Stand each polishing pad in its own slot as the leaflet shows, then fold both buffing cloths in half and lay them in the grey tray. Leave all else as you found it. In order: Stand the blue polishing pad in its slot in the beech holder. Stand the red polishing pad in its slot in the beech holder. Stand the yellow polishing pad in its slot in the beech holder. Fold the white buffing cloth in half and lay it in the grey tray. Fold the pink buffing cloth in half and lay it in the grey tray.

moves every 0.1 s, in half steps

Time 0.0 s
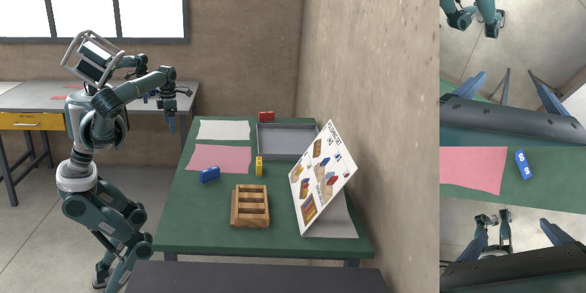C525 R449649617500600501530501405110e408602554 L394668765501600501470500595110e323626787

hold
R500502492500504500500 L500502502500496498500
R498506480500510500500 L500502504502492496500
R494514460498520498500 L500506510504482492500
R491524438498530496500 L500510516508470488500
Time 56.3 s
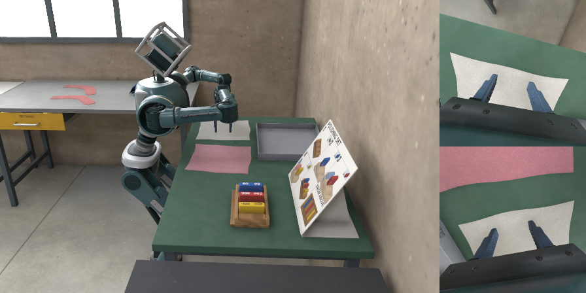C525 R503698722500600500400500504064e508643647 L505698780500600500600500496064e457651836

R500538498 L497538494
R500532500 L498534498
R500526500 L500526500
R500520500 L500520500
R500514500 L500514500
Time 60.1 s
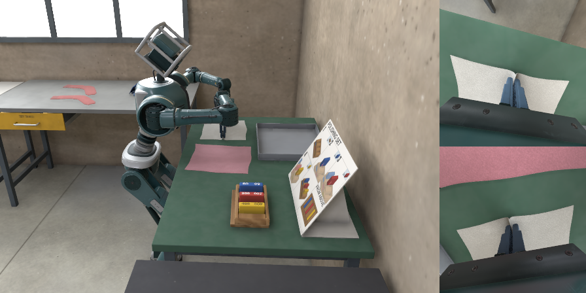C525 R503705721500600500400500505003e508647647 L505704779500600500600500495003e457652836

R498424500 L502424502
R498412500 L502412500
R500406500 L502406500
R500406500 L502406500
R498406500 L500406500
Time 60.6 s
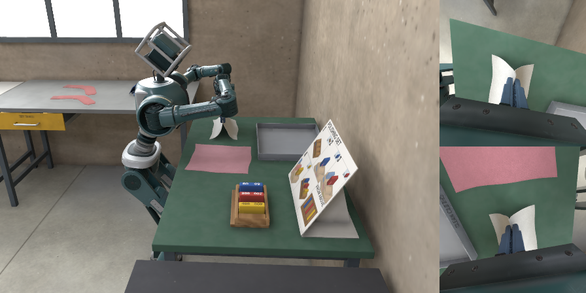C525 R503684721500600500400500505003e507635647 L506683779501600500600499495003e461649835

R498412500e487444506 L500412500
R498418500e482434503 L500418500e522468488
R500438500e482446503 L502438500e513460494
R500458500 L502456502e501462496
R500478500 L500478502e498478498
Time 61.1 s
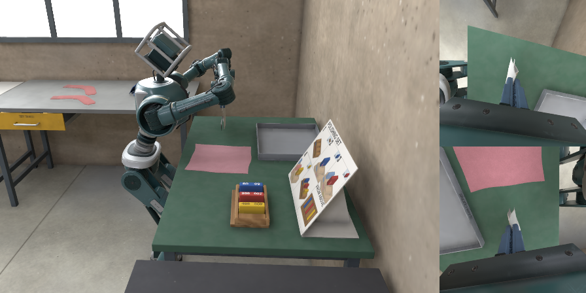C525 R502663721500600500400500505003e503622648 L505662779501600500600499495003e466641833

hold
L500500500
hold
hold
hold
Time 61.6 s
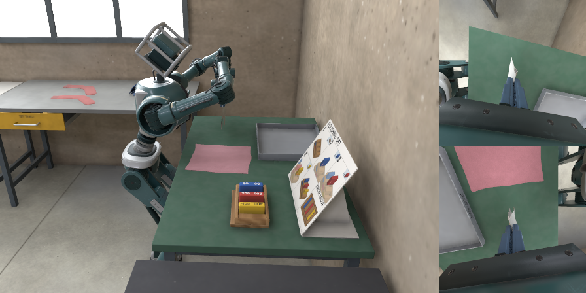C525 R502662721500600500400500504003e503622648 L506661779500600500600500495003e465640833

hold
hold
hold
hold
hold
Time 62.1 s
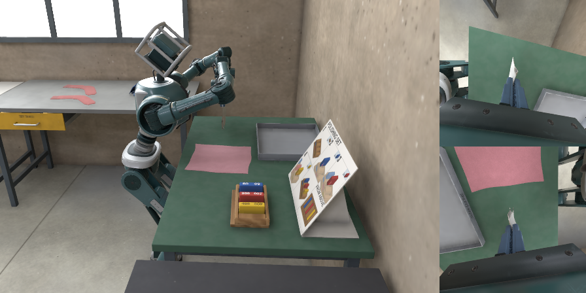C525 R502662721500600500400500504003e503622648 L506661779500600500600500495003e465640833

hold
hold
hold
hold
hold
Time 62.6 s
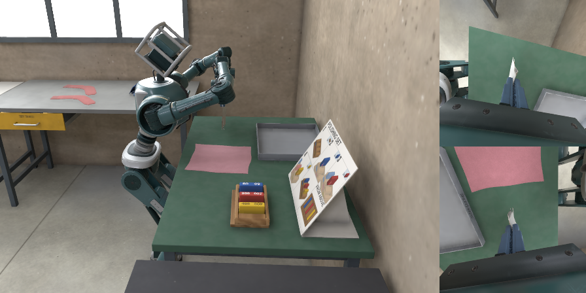C525 R502662721500600500400500504003e503622648 L506661779500600500600500495003e465640833

hold
R511500494500500498500 L511502494
R524500486499500494500e493484485 L526502486499500496500
R548502472499500492500e491480471 L548502474499500492500
R567500463500500488500e492486463 L567502463500500488500
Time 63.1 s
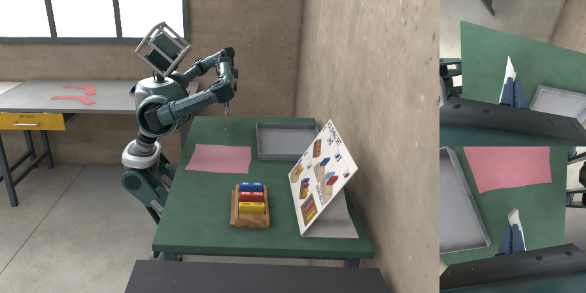C525 R509663718504600500400504504003e502619645 L513661776504600499600496495003e469639831

R587500451499500484500 L585502452499500484500e557484466
R599498445499500482500 L599502445499500482500e558476460
R600500443499500482500 L602502445499500480500e558476456
R602500445499500482500 L602504445499500480500e557482452
R604500443499500480500 L604502445499500480500
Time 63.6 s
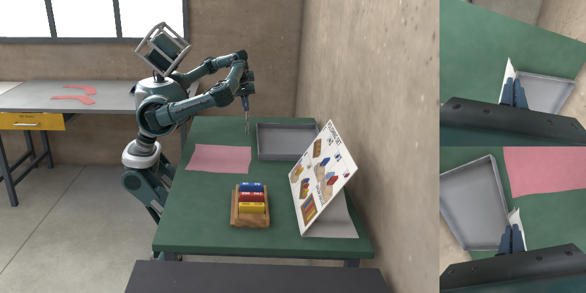C525 R532663705518598499402518504003e502620635 L535662763518598499598482495003e485634821

R604498443499500480500 L606502444499500480500
R602500443499500480500 L604502443499500480500
R602498443499500482500 L604502443499500480500
R602498443499500480500 L604500445499500480500
R604498445499500480500 L604500445498500478500
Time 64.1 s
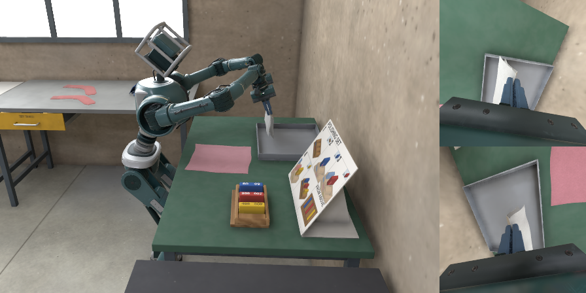C525 R560663690534594498406534504003e502623628 L563662748533594498594467496003e499633805

R602500445499500480500 L604500445498500478500
R602500445499500480500 L602502445499498480500
R599500447499500480500 L599504445499500480500
R591504451499500482500 L591506451499500482500
R571514462500500486500 L573514462499500484500
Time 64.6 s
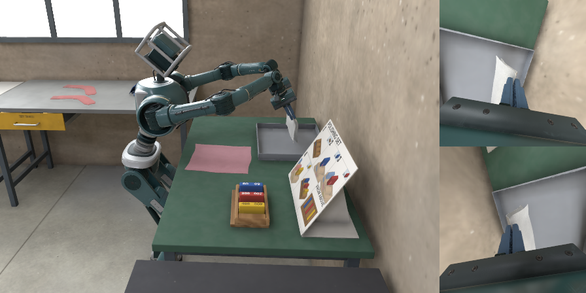C525 R585663676549587497413549504003e503628629 L588663734548588497588452496003e509634785

R548524472500500490500 L550526472500500488500
R516536487 L516538487
R487542496 L487542496500500500500
R464546502500500502500 L464544502
R452546502501500506500 L450546502501500504500
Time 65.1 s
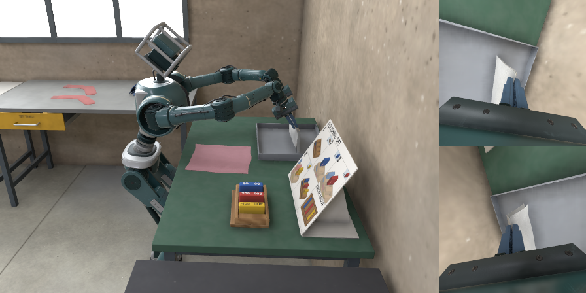C525 R587674672552585497415552504003e503632624 L590673730552586498585448496003e510639784

R444546503501500508500 L444546505499500508500
R439548502502500510500 L440548504500500510500
R438550502500500510500 L438548504502500510500
R436552502500500510500 L434550505502500510500
R440554504500500510500 L438552504500500510500
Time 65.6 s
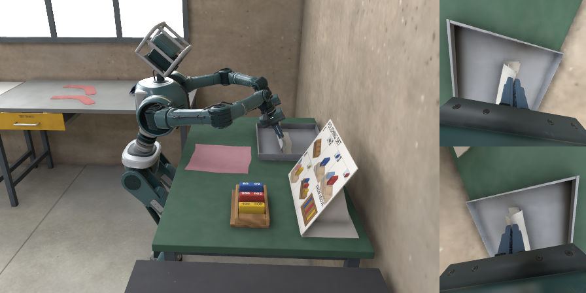C525 R571686673545589498411545504003e500636615 L573686731545589498589455496003e507644793

R444554503502500510500 L444550503500500510500
R448554502502500510500 L448552502502500510500
R454550501499500508500 L452550502501500508500
R460546500499502506500 L458548503501500508500
R466540502501502506500 L466540503
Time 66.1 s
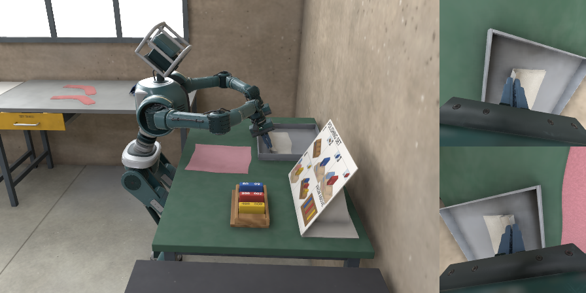C525 R558700673539592498408539505003e499641611 L561699732538592498592462496003e505649799

R476528500501500504500 L476528502501500504500
R486516500 L486516500
L492508501
R498504500
R500500500500500502500
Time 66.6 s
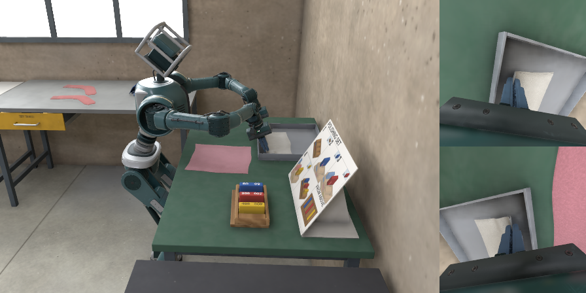C525 R555703674538593498408538504003e498643610 L558702732537593498593463496003e504651800

L500500500
hold
hold
R500500500500500500518 L500500500500500500517
hold
hold
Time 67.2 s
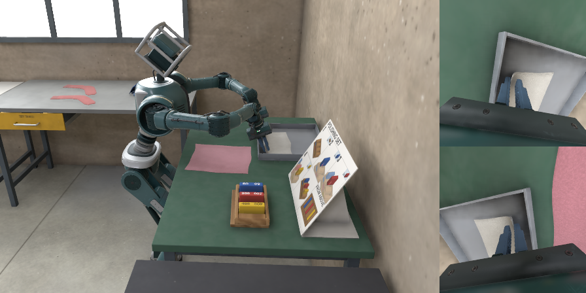C525 R555703674537593498407537504013e499643610 L558702732537593498593463496016e504651800

hold
hold
R498494500 L498494500
R496486501 L496486501
R494472499 L494472499
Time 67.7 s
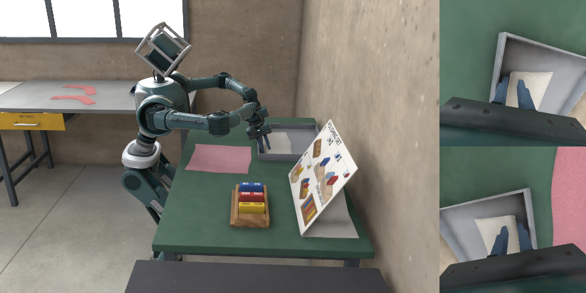C525 R555702674537593498407537504021e498643609 L558702732537593498593463496020e504651800

R490460500500500500506 L492460499500500500506
R490446500 L490446500
R490440500500500500510 L490438502500502502507e498464500
R490440500 L491438495500508502500
R487450494498500502507 L488446490502518502506
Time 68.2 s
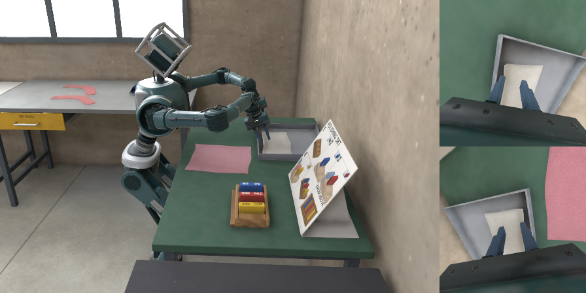C525 R552688673537593498407537505032e497637608 L555687732537593497593463493032e503644801

R484466490 L481464483503534504500
R479484485501502504506 L474480478503546506506
R477498481501502506500 L469492473503554506500
R475504482501502506506 L467498469505560505507
R473506482501502506500 L465502469505562505500
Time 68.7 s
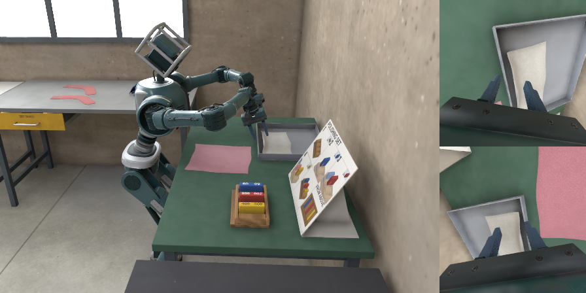C525 R548684670534594498406534505050e494635604 L549682726531594488585467460049e503642801

R472506480499502506506 L463502470505562505506
R472506480499500506500 L461500470505564505500
R472506480501500506506 L463500472505564507506
R472506480501502506500 L463500472505564507500
R470508480501502506500 L463500472505562505500
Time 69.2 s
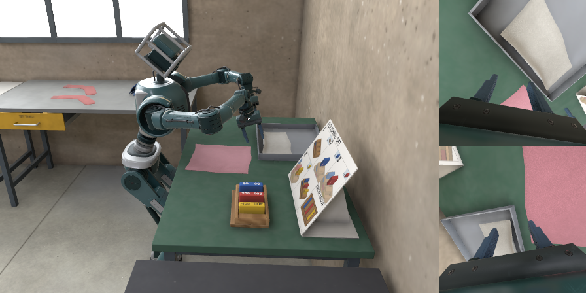C525 R540685664529596498405529507063e490636599 L539682718514597479546475415063e505644798

R470508480499502506500 L461502472505562505500
R470506479499502506500 L461502472505562505500e512500476
R468506477501502506500 L463506474507564503500e512494474
R464508476501500508500 L463508474506564501500e512500474
R459510472501500508500 L463510474506562499500
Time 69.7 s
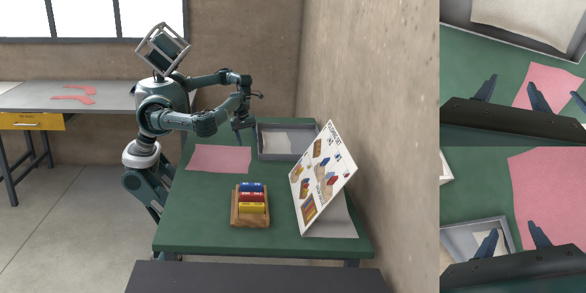C525 R531687659524597498403524508063e485637593 L529683711500598481493481402063e508644792

R459508472501502508500 L466512475506562497500
R459508472501502508500 L466514475506562497500
R459508472500502510500 L466514477508562497500
R459510470500502510500 L466512477508562497500
R457510471499502508500 L466512475506562497500
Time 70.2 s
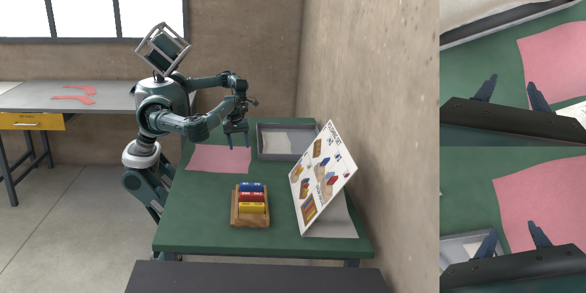C525 R522689652517599498402517509063e477639586 L521686705494599488446487417063e511645783

R456508469501502508500 L468514475506562497500
R452508467502502510500 L468514475503564495500
R452510465502502510500 L468512475503562493500
R450510466500502510500 L468512475501560494500
R448510466502502510500 L470512475501562494500
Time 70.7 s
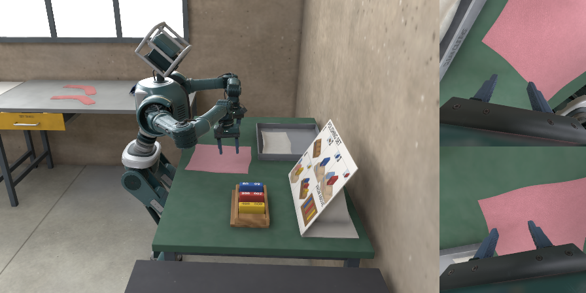C525 R508692643509600499401509511063e466642578 L511690698494600497407494464063e513646774

R448510466502502510500 L470514475501562494500
R454512469502502510500 L472514476501554492500
R461514474500502510500 L477516481501546494500
R473516482 L484516486501534496500
R484516488501502504500 L490516491500520498500
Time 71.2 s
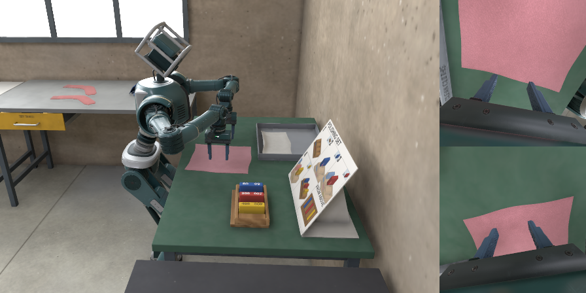C525 R498695635501600500401501513063e455645573 L505694693499600500400499507063e514647766

R493512495 L495512497
R498508498 L500510500500502500500
R500504500
hold
hold
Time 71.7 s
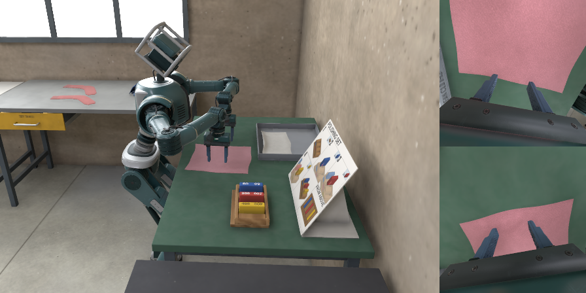C525 R496697634500600500401500514063e454645573 L504696692500600500401500513063e514648766

R500512498 L495512497
R497526494500498500500 L493524495
R497534494 L493534495
R499534496 L497534496
R500530498e498502500 L498532498
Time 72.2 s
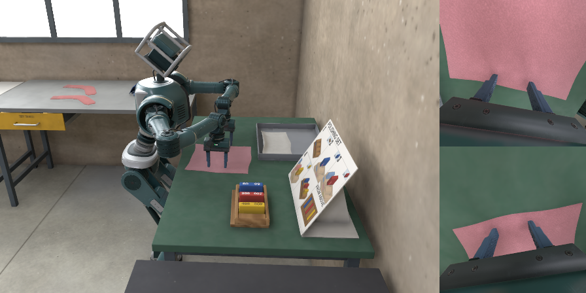C525 R496704633500600500401500513063e452647572 L503703691500600500401500513063e514652765

R500524500e500498500 L500524500
R500516500 L500516500
R500512500 L500510500
R500506500 L500506500
hold
hold
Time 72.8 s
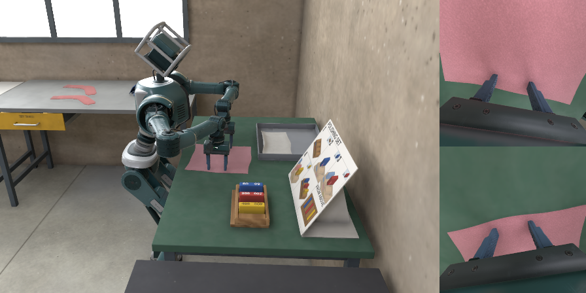C525 R496707633500600500401500513063e453647573 L503706691500600500401500513063e514653765

R500506500500500500495 L500506500500500502495
L500504500
R500506500500500500493 L498504500500500502493
hold
R502504500500500500495 L498504500500500502495
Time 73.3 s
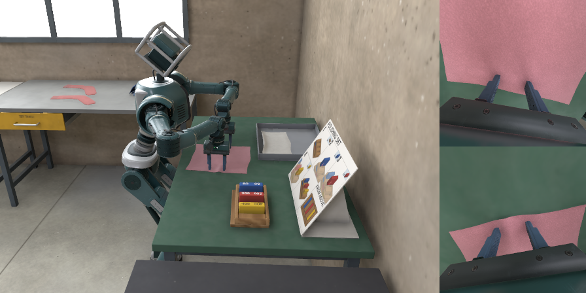C525 R496707634500600500401500513050e453647573 L504706691500600500401500513049e514653765

hold
R500506500500500500492 L498504500500500502493
hold
R500506500500500500494 L498504500500500502494
hold
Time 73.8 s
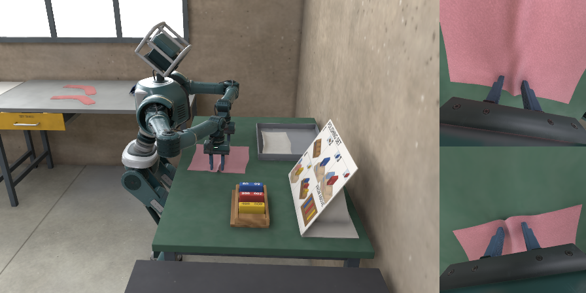C525 R496707634500600500401500512037e453647573 L504706691500600500401500512037e514653765

R500506498500500500493 L498504500500500502493
hold
R500506500500500500493 L498506500500500500494
hold
R500506500500500500493 L498504502500500502493
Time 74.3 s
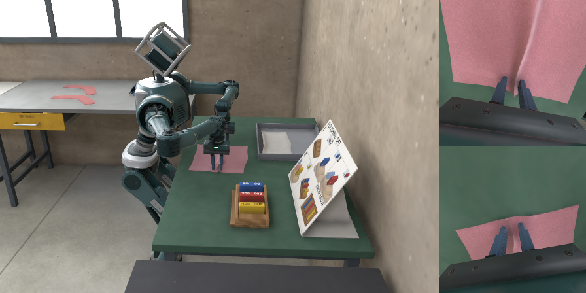C525 R496707634501600500401501512020e453647573 L503706691501600499401501513020e514653765

hold
R500506498500500502494 L500504500500500502493
hold
R498506498500500500493 L500506500502500500494
R498506498500500500494 L500506500502500500494
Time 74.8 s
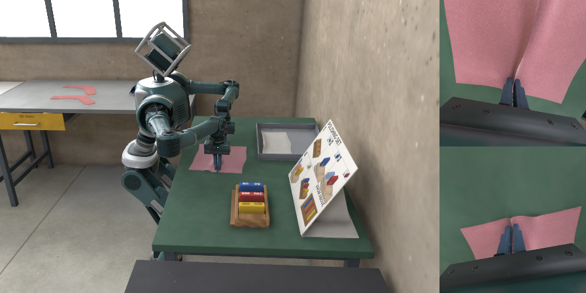C525 R497706633502600500401502512003e453647573 L503706691500600500401500513004e514653765

R494506501500500502495 L502504502
L502504502
hold
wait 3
R496494499 L502490502
R496476499 L502474502
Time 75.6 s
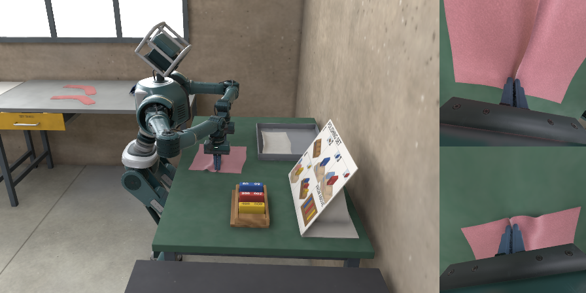C525 R496706634501600500401501512003e452647573 L503705691500600500401500513003e514653765

R498448500 L502446500
R500426500 L502424500
R500412500 L500410500
R502408500 L500408500
R500406500 L502406500e493436497
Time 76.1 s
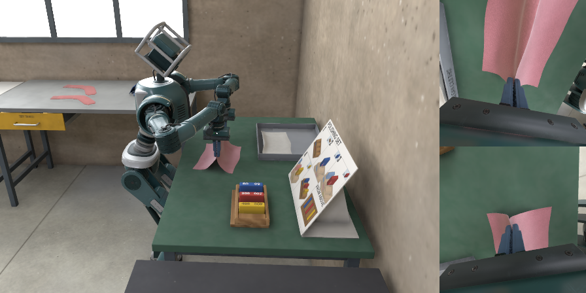C525 R496687633501600500401501512003e453643573 L503686691500600500401500513003e514643764

R502404500 L502404500e488420500
R500408500 L500408500e484420503
R500416500 L500416500e482428499
R500436500 L500436500e484446501
R502458500 L500458500
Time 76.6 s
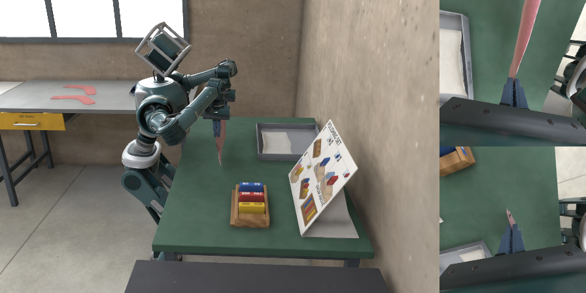C525 R496665633501600500401501512003e457635575 L503663691500600500401500513003e510624764

R502482500 L502482500
L502494500
L500500500
hold
hold
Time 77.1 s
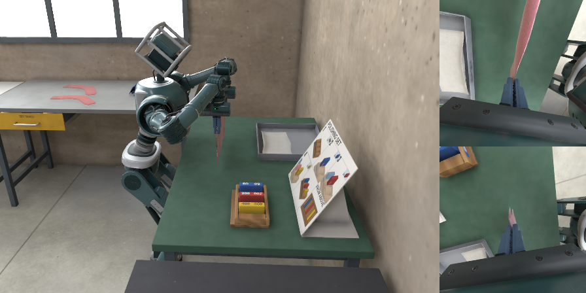C525 R497662633500600500401500512003e457635576 L503661691500600500401500513003e510623764

R500500500
hold
hold
hold
hold
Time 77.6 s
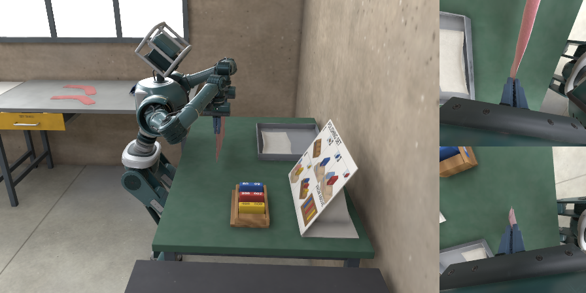C525 R497662633500600500401500512003e457635576 L503661691500600500401500513003e510623764

hold
hold
hold
hold
hold
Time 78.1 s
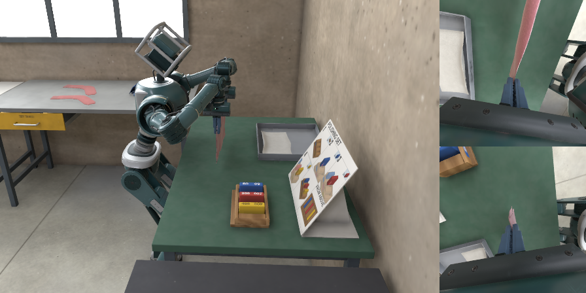C525 R497662633500600500401500512003e457635576 L503661691500600500401500513003e510623764

hold
hold
hold
hold
R511500504498500498500 L511500504500500498500
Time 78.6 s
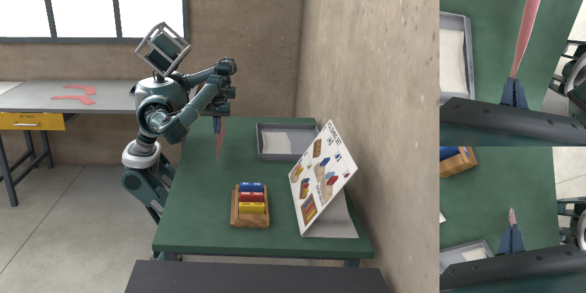C525 R497662633501600500401500512003e457635576 L504661691500600500401500513003e510623764

R528502508499500494500 L526500508499498494500
R551502516498500488500e524486512 L551502516498498488500
R572502521499500482500 L572504521497498484500
R594500527498498478500 L592504528499500480500
R608504529498498476500 L602504532498498476500
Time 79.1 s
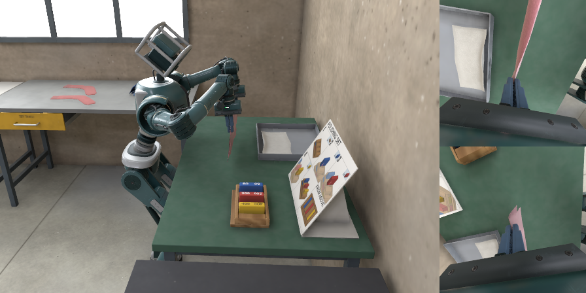C525 R514663639514599499402514511003e465632580 L521662696513599499402513512003e510624769

R613504532498498474500 L609504533497498472500
R615502532497498472500e550490534 L609504533497498472500
R615500532497498470500e549492537 L609504533498498474500
R615500532497498470500e547492539 L611502533498498474500
R613502532497498472500 L609502533497498472500
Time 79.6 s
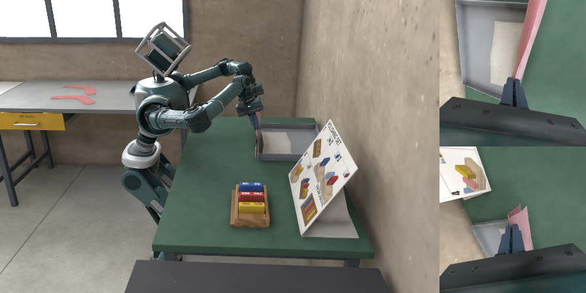C525 R544664647536593497407536509003e479630589 L549662705536593497407536509003e509626776

R613500532497498472500 L609502533497498472500
R613500532497498472500 L607502533497498472500
R615500532497498472500 L609500533498498474500
R615500532497498472500 L609500533498498474500
R613498532497498472500 L607500533497498472500
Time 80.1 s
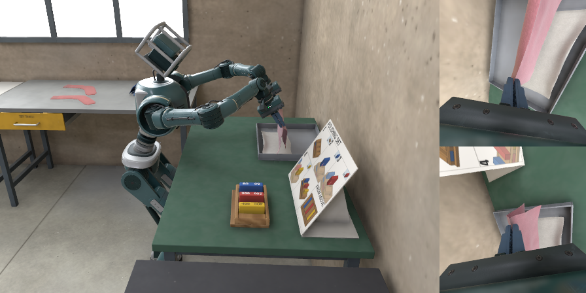C525 R570664655555584496417555507003e491631602 L574662713554584497416555507003e510630780

R613498532497498472500 L607502533497498472500
R613498532497498472500 L607500533497498472500
R612498530497496472500 L606500531497498472500
R612496530497496472500 L606500531497498472500
R610498531497498472500 L606500531498500474500
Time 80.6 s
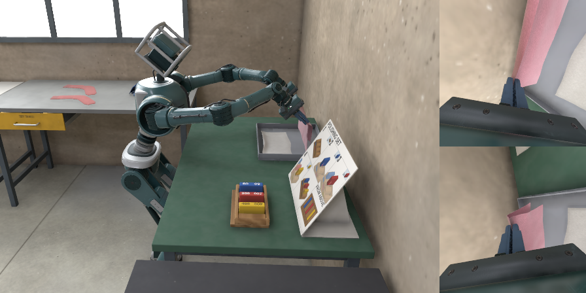C525 R599664663572569495431573504003e501635619 L602663722573568497432573504003e511635778

R608498531497498472500 L604500532498500474500
R594506527498498474500 L590506528496498476500
R577512522498498478500 L573516523497498480500
R545526513 L543528513498500488500
R517538507 L513538508
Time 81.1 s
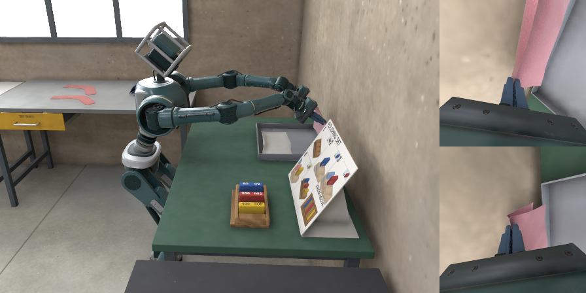C525 R620667670584555496446584502003e507641638 L623666729583555496445584503003e513642771

R488546502501502504500 L487544504499498504500
R468548501500500512500 L466546502500498512500
R451548500501500520500 L451548500501500518500
R441552499502500526500 L442550503502500524500
R438552502503502528500 L438552504501500528500
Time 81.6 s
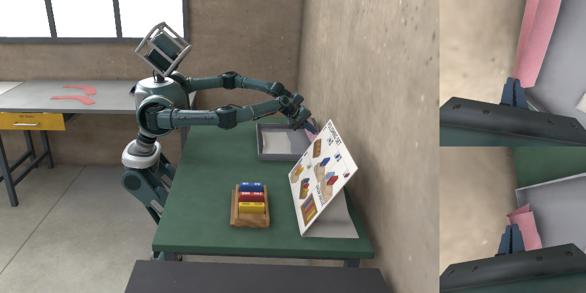C525 R610680671575566496434575503003e507644632 L612679730575566497434575503003e513645778

R438556502501502530500 L436554502501500532500
R439558502501500532500 L438556504501500532500
R441558501501500532500 L439556502501500530500
R445556501503500528500 L444558503501500528500
R451554500502502524500 L452554502502500526500e499508504
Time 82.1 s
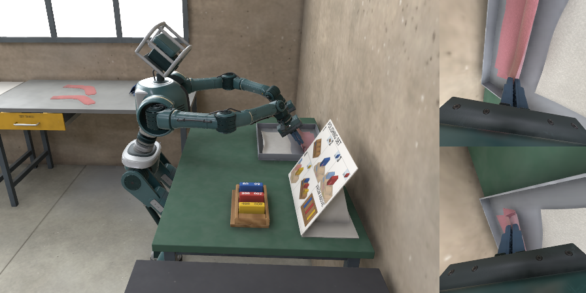C525 R596693671558582497419558504003e506647626 L598692730558582497418558503003e511647783

R458552501502500522500 L458550503502500522500e500506502
R468542501501500518500 L466540502501500518500
R476530502500500512500 L476532502502500512500
R484520501499500508500 L486520500501500508500
L492510501
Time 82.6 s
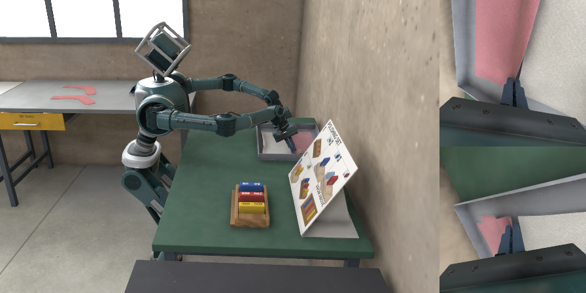C525 R588703672546589497411546504003e505650625 L590702731545589498411545504003e511649783

hold
hold
hold
R500500498500500500518 L500500500500500500517
hold
R500500500
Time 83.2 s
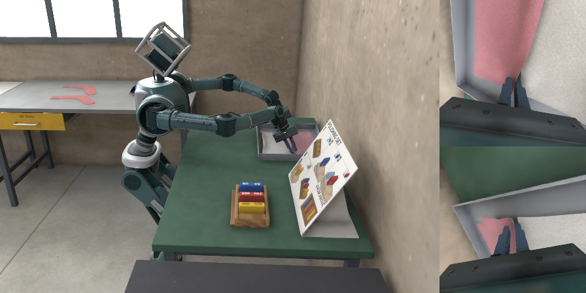C525 R588703671545589497411546504017e505650625 L590702731545589498411545504013e511649784

hold
hold
hold
R500498500 L498502500
R498492500 L496498501
R494482501 L494486499500500502503
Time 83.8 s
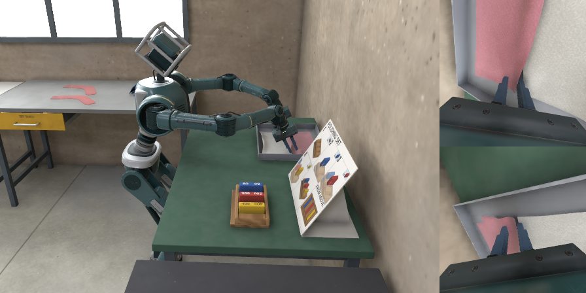C525 R587702672545589497411545504021e505650625 L590701731545589498411545504020e511649784

R490470500 L490472500500500500503
R486456500500500500505 L488456498500500500503
R488444502 L488444500
R484438503500500502513 L486436502500500502513
R480438499501502504500e492460491 L481436505
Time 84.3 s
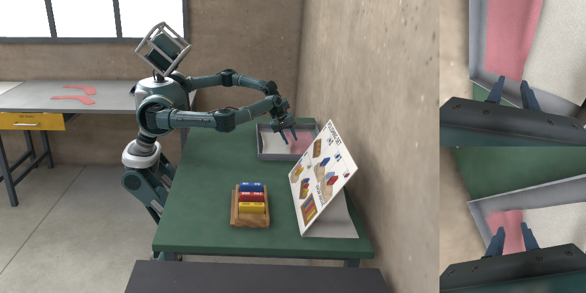C525 R584689672545589498411545504038e504644623 L586688731545590498411545504038e510643786

R463442496499502506517 L464442506499500506517
R442450495500500510500 L445450509500500510500
R424458494500500514517 L427456514500500514517
R409464490501500516500 L412464518501500516500
R401468490501500518517 L404470520501500518517
